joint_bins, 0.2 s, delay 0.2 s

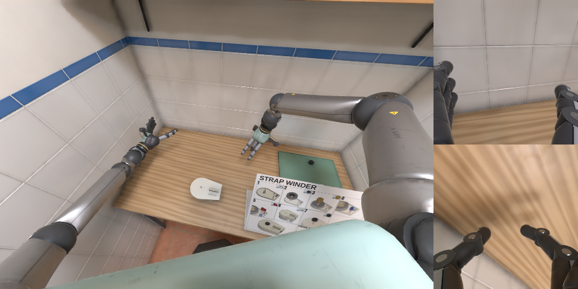R joints 88 45 -113 79 -59 4 -1, 601 -330 114, 9 8 -99, -59 81 1, 38, tips 0 -29 145, 23 103 129, 0 27 146, -23 101 131. L joints 30 33 -45 68 1 22 130, 763 171 204, 81 -58 3, -58 -81 -6, 126, tips 0 76 145, 23 -74 147, 0 -74 147, -23 -74 147. Torso joints 865. Camera 131 -15 766, 62 -11 -77, -18 -98 0

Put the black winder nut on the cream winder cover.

129 142 123 125 129 132 125 79 128 128 128 128 128 128 128 128 128 128 128 128 128 128 128 128 128 128 128 255 128 128 128 128 128 128 128 128 128 128 128 128 128
